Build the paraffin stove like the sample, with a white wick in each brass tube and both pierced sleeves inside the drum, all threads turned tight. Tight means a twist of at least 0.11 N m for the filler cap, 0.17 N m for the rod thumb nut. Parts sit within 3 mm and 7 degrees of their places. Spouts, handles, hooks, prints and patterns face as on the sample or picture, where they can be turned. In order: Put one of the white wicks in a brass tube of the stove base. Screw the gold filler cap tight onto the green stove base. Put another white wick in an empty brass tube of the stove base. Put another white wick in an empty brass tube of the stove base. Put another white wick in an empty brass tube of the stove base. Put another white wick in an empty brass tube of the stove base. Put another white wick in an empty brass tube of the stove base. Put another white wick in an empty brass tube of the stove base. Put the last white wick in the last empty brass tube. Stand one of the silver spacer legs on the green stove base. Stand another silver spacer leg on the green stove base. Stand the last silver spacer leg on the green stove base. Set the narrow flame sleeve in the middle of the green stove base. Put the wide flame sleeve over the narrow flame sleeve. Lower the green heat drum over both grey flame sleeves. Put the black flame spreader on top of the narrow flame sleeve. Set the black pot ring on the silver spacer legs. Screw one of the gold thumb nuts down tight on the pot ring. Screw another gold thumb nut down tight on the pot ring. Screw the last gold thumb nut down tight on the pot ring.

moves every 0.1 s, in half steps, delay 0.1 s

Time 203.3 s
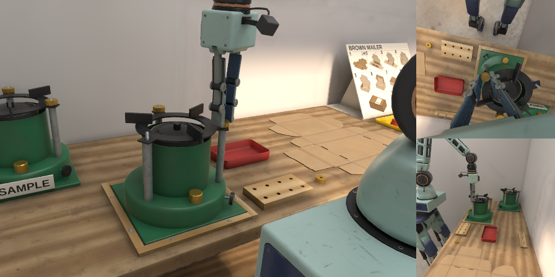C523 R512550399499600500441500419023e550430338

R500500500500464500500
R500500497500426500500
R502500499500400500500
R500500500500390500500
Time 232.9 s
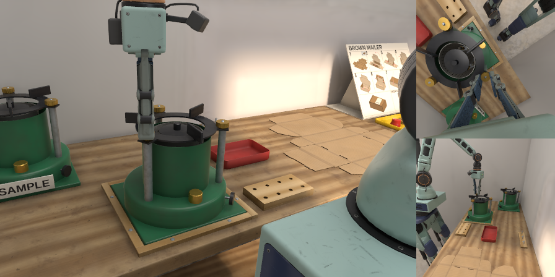C523 R478550379500600499506499400023e539432338

R503500503502558499511
R503498503502510499500
R501500502501464502500
R500500500500426500500
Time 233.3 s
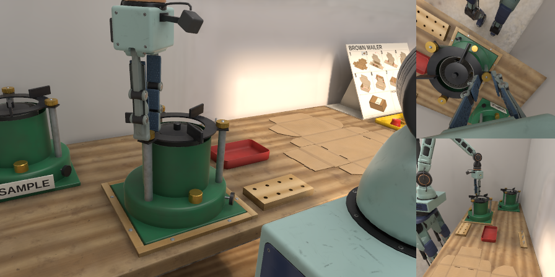C523 R479550380500600500480500402035e539432337

R500500500500402500500
R500500500500392500500
R500500500500390500500
R500500500500390500500
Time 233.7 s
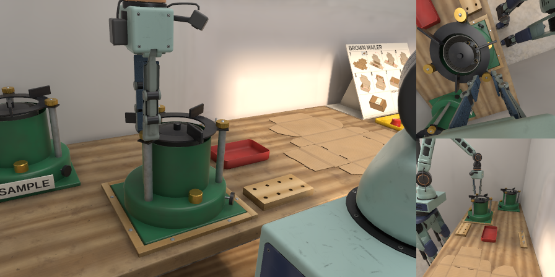C523 R479550380500600500550500413035e540432338

R500502500500388500500
R500500500500390500500
R500500500500392500500
R500500500500392500500
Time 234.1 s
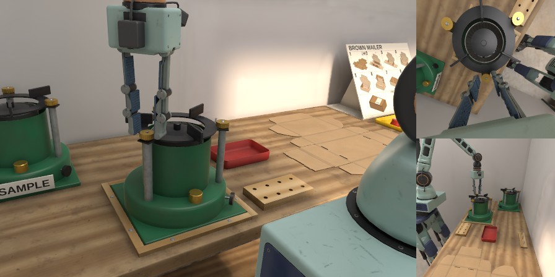C523 R479550380500600500598500479035e540432340

R500500500500392500500
R500500500500390500500
R500500500499390498500
R500500500499390498500
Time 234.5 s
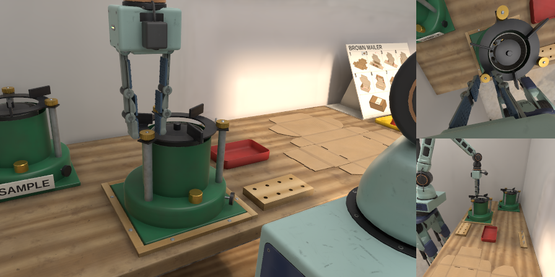C523 R479550380500600500582500557035e542432341

R500500500498390501500
R500500500498390501500
R500500500500390500500
R500500500500390500500
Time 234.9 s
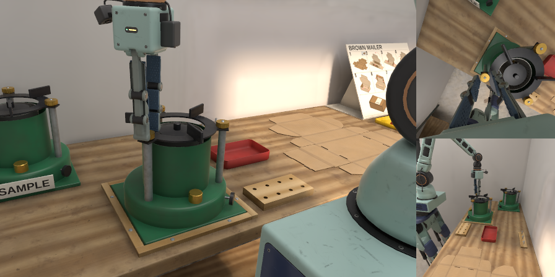C523 R479550380500600500513500599035e542432343

R500500500500390500500
R500500500500390500500
R499502498500392500500
R500502500500390500500
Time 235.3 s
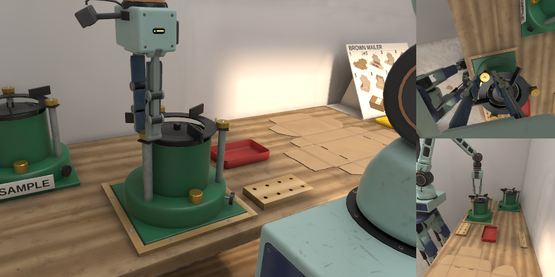C523 R479550380500600500436500577035e543432345

R500500500500390500500
R500500500498390501500
R502500499498392501500
R502500499500390500500
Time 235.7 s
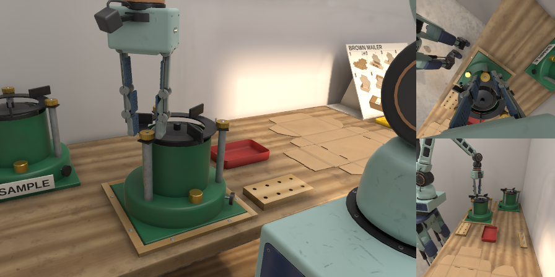C523 R479550380500600500400500505035e544433347

R500500500500394500476
R500500500500412500500
R501500502500440500500
R500500500500468500500e497500497
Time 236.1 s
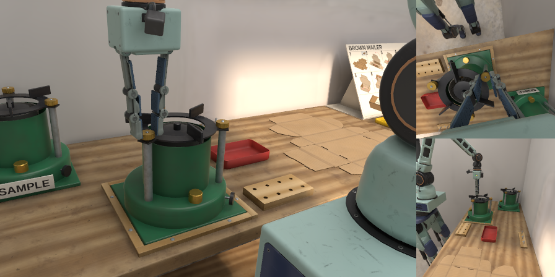C523 R478550380500600500421500439024e546433349

R501500502500490500500
R501500502500498500500
hold
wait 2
R501500502500524500500
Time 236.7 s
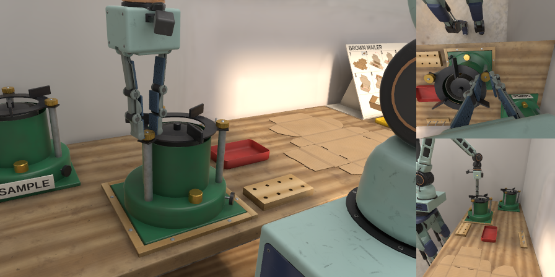C523 R478550380500600500427500431023e546433348

R501500502500550500500
R501500502500578500500
R501500502500600500500
R501500502500608500500
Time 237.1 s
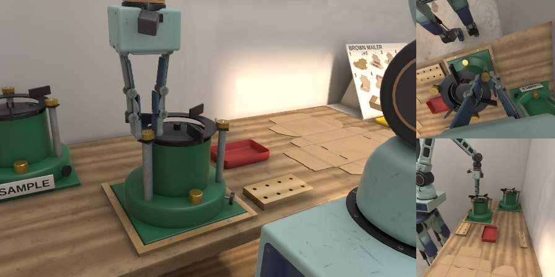C523 R479550380500600500408500460023e545433347

R501500502502610499500
R500500500502610499500
R500500500500610500500
R498500501500608500500
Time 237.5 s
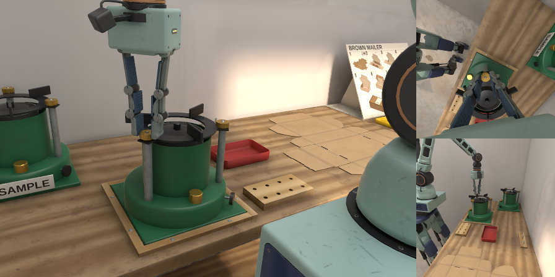C523 R479550380500600500408500540023e544432345

R498500501500608500500
R498500501500610500500
R498500501500612500500
R498500501500610500500
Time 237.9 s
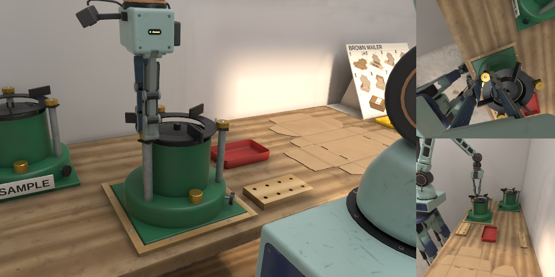C523 R479550380500600500467500594023e543432343

R498500504500608500500
R498500504500610500500
R498500504500610500500
R498500504502610499500
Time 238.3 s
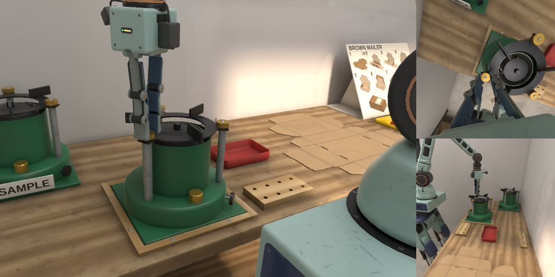C523 R479550379500600499547500588023e542432342

R498500504502610499500
R499500506503610500500
R499500506503610500500
R499500506503610500500
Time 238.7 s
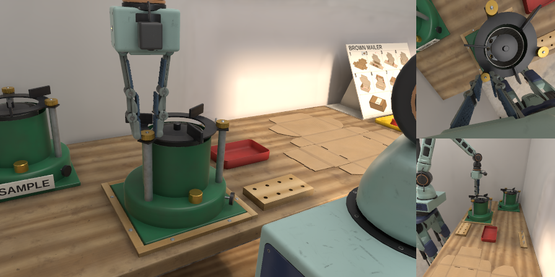C523 R479550379500600499597500524023e541432340

R499500506500610500500
R499500506500610500500
R501500504502610499500
R501500504502610499500
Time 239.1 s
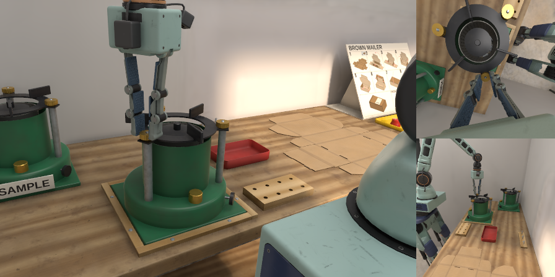C523 R478550379500600499584500445023e540432339

R501500504502610499500
R501500504502610499500
R501500504502606499500
R501500504502586499500
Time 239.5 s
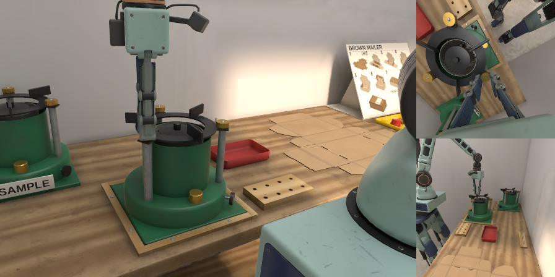C523 R478551379500600499516499401023e539432338

R501500504502560499511
R501500504502512499500
R503500503503466500500
R500500500500428500500
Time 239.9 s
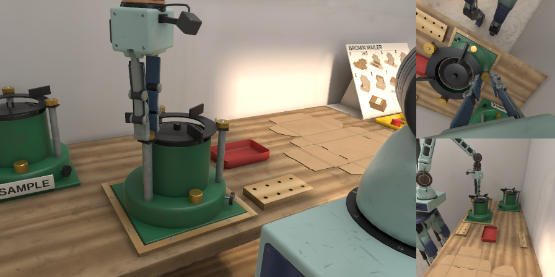C523 R479551380500600500475500403030e538432337

R502498499500404500500
R500500500500394500500
R500500500500396500500
R500500500500396500500
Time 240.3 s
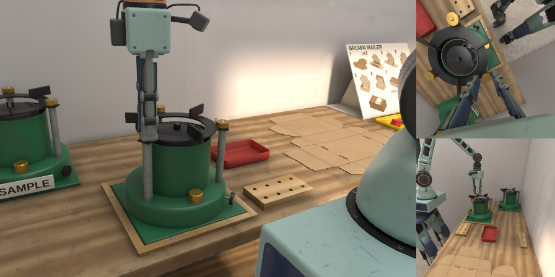C523 R479550380500600500539500408035e539432338

R500500500500394500500
R500500500500394500500
R500500500500394500500
R500502500499394498500
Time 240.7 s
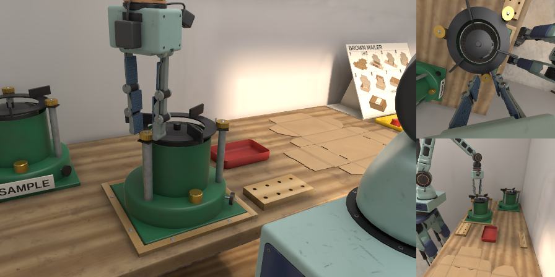C523 R479550380500600500593500463035e540432339

R500502500499394498500
R499500498500396500500
R500498500498396501500
R502500499498394501500
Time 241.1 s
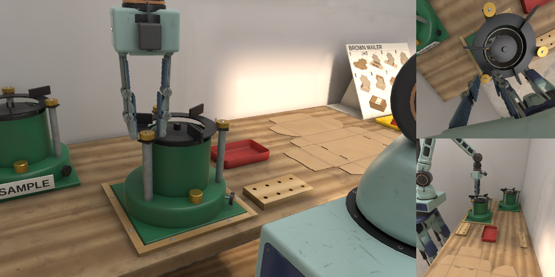C523 R479551380500600500591500541035e541432341

R500502500500396500500
R500500500500394500500
R500500500500394500500
R500500500500394500500
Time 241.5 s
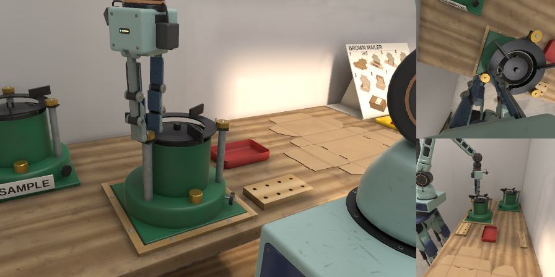C523 R479550380500600500535500594035e542432343

R500500500500394500500
R500500500500394500500
R500500500500394500500
R500500500500394500500
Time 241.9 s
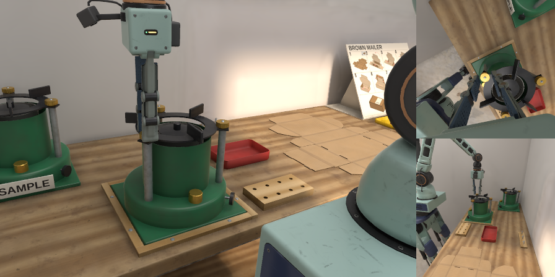C523 R479550380500600500457500590035e543432344

R500500500500398500476
R500500500500416500500
R500500500500440500500
R500502500500468500500
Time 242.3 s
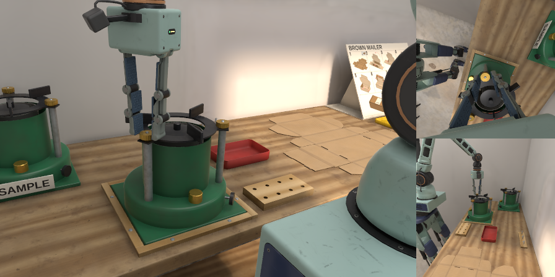C523 R479550380500600500408500539028e544433346

hold
hold
hold
hold
R500500500500522500500
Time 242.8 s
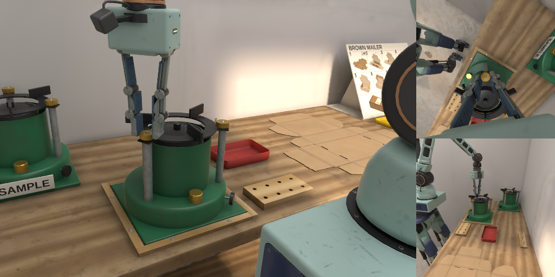C523 R479550380500600501403500525024e544433346

R500500500500548500500
R500500500500576500500
R500500500500596500500
R498500501500606500500
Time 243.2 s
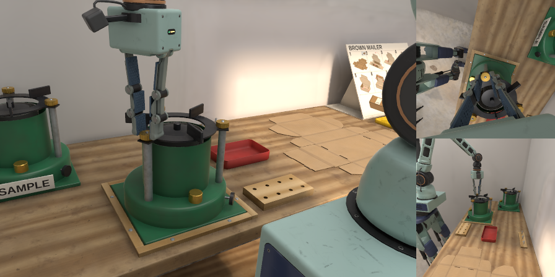C523 R479550380500600500417500556024e544433345

R498500501500606500500
R498500501500606500500
R497500503500608500500
R497500503500608500500
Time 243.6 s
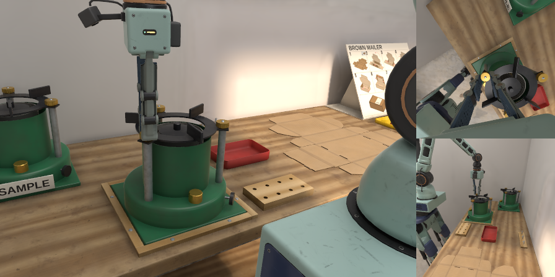C523 R479550380500600500482500598024e543432343

R497500503500604500500
R498500504501588502500
R498500504501570502500
R497500505503562500500
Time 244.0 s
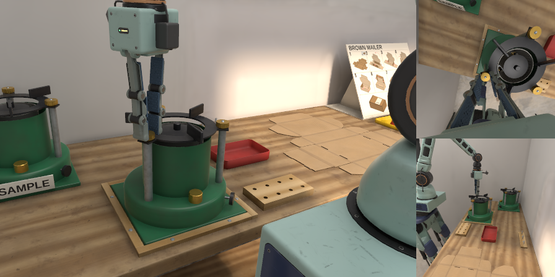C523 R479550379500600499554501584024e542432342

R498500504502560499500
R501500504500560500500
R501500502500560500500
R501500502500560500500
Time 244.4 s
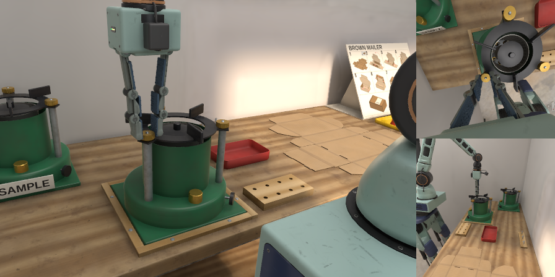C523 R478551380500600500586500552024e541432341

R501500502500558500500
R500500500500498500500
hold
hold
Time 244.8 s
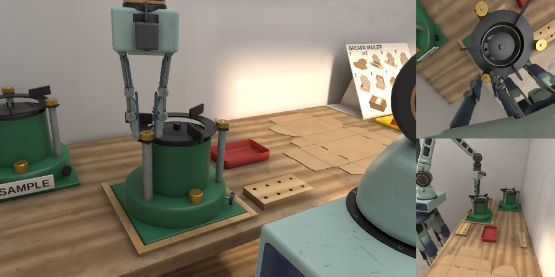C523 R479551380500600499596500527024e541432341

hold
hold
R500500500500514500500
R500500500500528500500
R500500500500524500500
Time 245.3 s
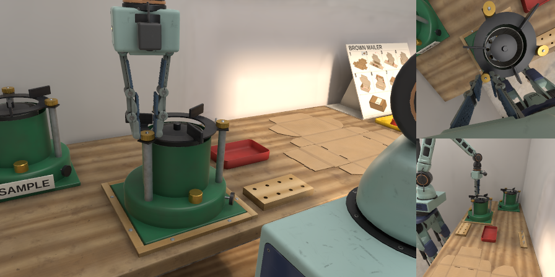C523 R479551380500600499596500528024e541432341

hold
hold
R500500500500502500513
hold
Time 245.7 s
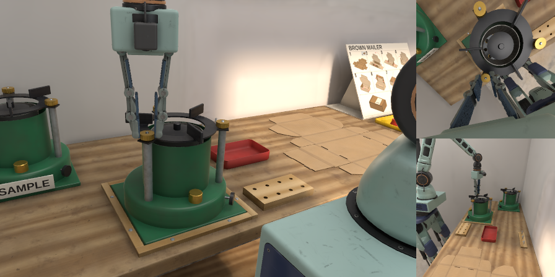C523 R479551380500600499598500519024e541432341

hold
hold
R500498500
R500486500
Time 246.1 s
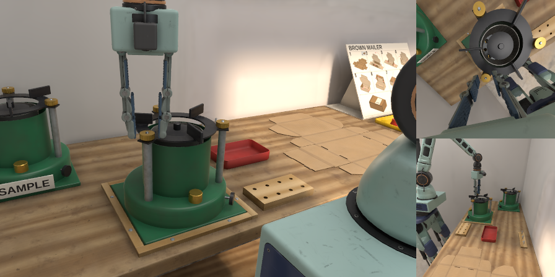C523 R479551380500600499598500518037e541432341

R503468497
R515446490
R523434484
R517454489
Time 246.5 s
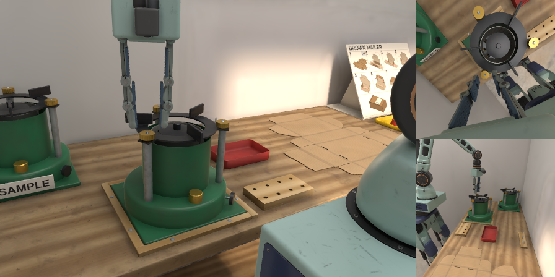C523 R480544379500600500598500518037e545431338

hold
Re494500492
hold
hold
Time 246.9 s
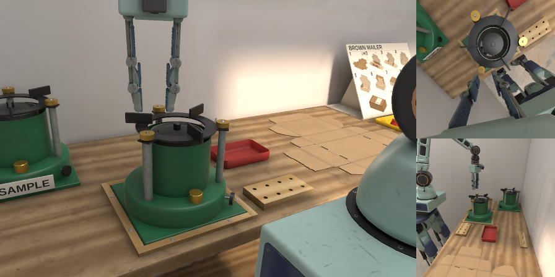C523 R482538378500600500598500518037e548430334

R501500502e494500489
R503496500500500500533e496500485
R514468486
R533438478500500500500
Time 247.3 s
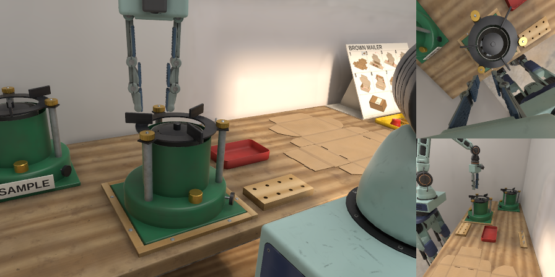C523 R482538377500600499598500518038e547430332

R544428474
R541438474
R529466479
R521492485
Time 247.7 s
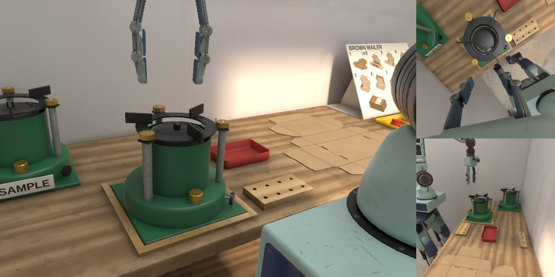C523 R490524372499600500598501518070e562428327

R512504493
hold
hold
hold
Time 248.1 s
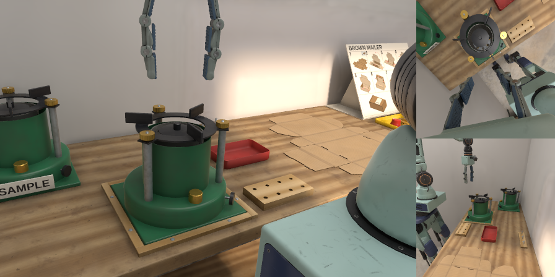C523 R493523370500600500598500518070e565428326

hold
hold
hold
hold
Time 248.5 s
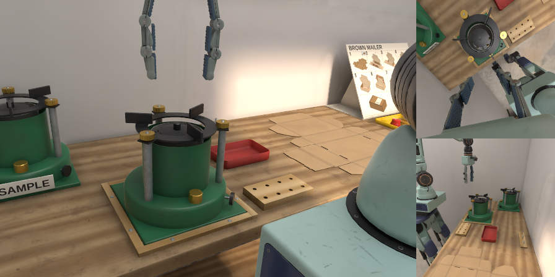C523 R493523370500600500598500518070e565428326

hold
hold
hold
hold
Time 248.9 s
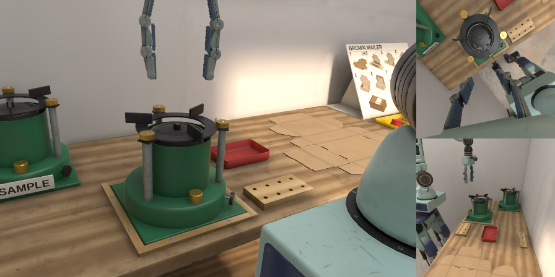C523 R493523370500600500598500518070e565428326

done
